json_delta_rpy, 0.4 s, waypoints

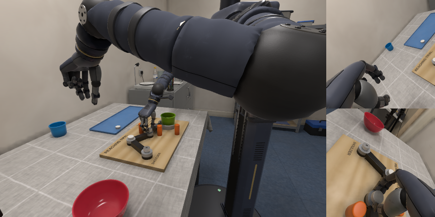R 384 -109 804, 0 0 -100, 63 77 0, 25, tips 14 25 124, 24 64 126, 6 65 126, -10 43 56, -22 42 51. L 520 241 1075, 10 -9 -99, -76 64 -14, 35, tips 15 -21 125, 24 -72 126, 6 -72 126, -10 -40 66, -21 -39 60. Base. Camera 320 685 1185, -2 -95 -32, -100 2 -2

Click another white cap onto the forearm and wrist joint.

{"right": {"position": {"x": 0.1, "y": -0.3, "z": -9.7}, "rotation": {"roll": 0.0, "pitch": -0.1, "yaw": -0.1}, "grip": 0.20, "thumb": {"thumb_x": -1.0, "thumb_y": -0.2, "thumb_z": 0.0}, "index": {"index_x": 0.0, "index_y": -1.3, "index_z": -0.1}, "middle": {"middle_x": 0.0, "middle_y": -1.4, "middle_z": -0.1}, "ring": {"ring_x": -0.2, "ring_y": -0.3, "ring_z": 0.1}, "little": {"little_x": 0.6, "little_y": -0.7, "little_z": 0.1}}, "left": {"position": {"x": 0.0, "y": 0.1, "z": 0.0}, "thumb": {"thumb_x": 0.0, "thumb_y": 0.7, "thumb_z": 0.0}, "index": {"index_x": 0.0, "index_y": -0.3, "index_z": 0.0}, "middle": {"middle_x": 0.0, "middle_y": -0.1, "middle_z": 0.0}, "ring": {"ring_x": -0.1, "ring_y": -0.8, "ring_z": -0.5}, "little": {"little_x": 0.3, "little_y": 0.1, "little_z": 0.0}}, "base": {"forward": 0.0, "left": -0.1, "turn_left": 0.0}}
